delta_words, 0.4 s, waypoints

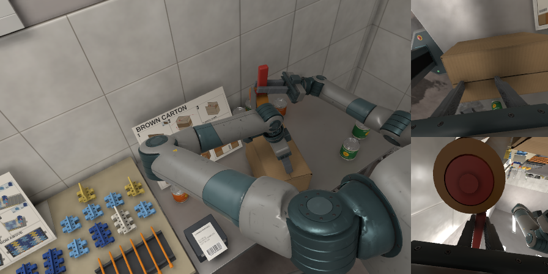R 129 730 858, -94 -26 -21, 21 3 -98, 22. L 197 883 621, 29 95 7, -22 0 97, 80. Base. Camera 1077, -8 76 65, 99 10 0

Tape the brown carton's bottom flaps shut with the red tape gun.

R right 1 up 41 near 7 tipnear 2 close 22 L left 1 down 3 away 1 tipaway 0 B500500500
